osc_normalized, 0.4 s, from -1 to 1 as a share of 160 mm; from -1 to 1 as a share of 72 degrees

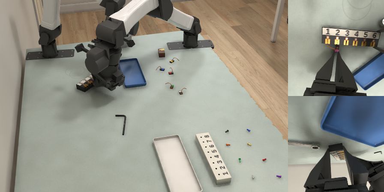R 236 -64 22, 42 -36 -83, 66 75 1, 39. L 352 -102 26, -20 -19 -96, -67 74 -1, 9. Camera 1439 -38 731, -81 8 -58, 11 99 -2

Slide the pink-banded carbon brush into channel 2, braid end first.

[0.000, 0.000, 0.000, 0.000, 0.000, 0.000, 0.06, -0.006, -0.002, 0.008, -0.004, 0.004, -0.005, 0.89]
